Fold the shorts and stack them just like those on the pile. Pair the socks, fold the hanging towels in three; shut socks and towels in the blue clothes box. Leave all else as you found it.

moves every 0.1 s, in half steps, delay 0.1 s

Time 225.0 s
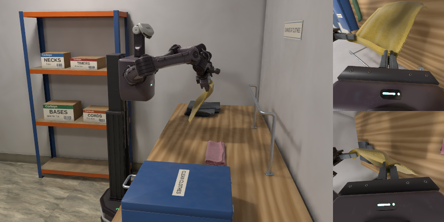C515 R560591705528574561497564423008e472547626 L569591755504575434524564573003e516546859

R461492508502510514500 L461492508504488515500e488494507
R478496505501506507500e493494501 L474494503
R490498502 L490498502501498503500
hold
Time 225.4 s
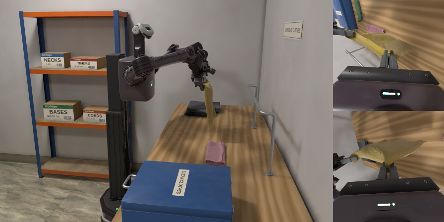C515 R553590706526576560487564425008e469547625 L562590756502576435514564576003e513545861

hold
R498500499500500500500
hold
hold
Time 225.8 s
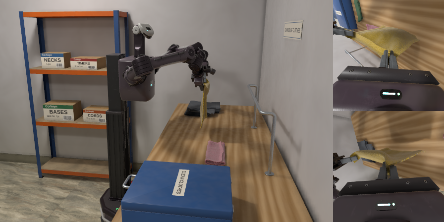C515 R553591706525576560487564425008e469546625 L563590756502576435514564576003e513545861

L497498501500498500500
hold
hold
hold
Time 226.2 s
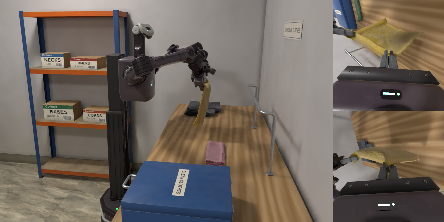C515 R553591706525576560487564425008e469546625 L563590756502576435514564576003e513545861

hold
hold
hold
hold
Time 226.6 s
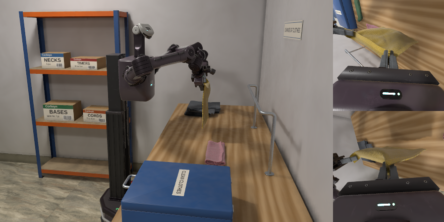C515 R553591706525576560487564425008e469546625 L563590756502576435514564576003e513545861

hold
hold
hold
hold
